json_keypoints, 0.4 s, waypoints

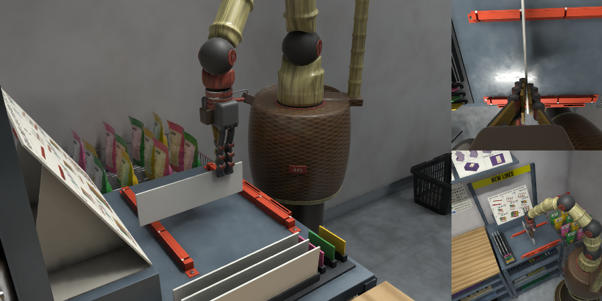R 552 -191 134, 0 1 -100, -75 -66 -1, 3. Base. Camera 1493 -22 600, -90 -15 -40, -15 99 -3
{"arm": {"points": [551.5, -192.5, 253.5, 560.4, -183.3, 133.7, 542.9, -198.8, 133.4]}, "base": [0.0, 0.0, 0.000]}

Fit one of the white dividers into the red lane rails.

{"arm": {"points": [418.5, -271.5, 253.5, 425.5, -264.2, 133.5, 410.4, -277.3, 133.5]}, "base": [-0.1, -0.1, 0.000]}
